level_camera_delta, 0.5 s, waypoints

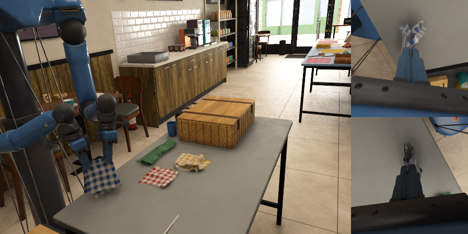R -381 505 907, 16 99 5, -56 5 83, 3. L -310 506 953, -10 98 -14, 56 -6 -83, 4. Base. Camera 1451, -3 34 94, 100 7 0

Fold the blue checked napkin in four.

R459500519503470503497 L444501536503470503502 B500500500
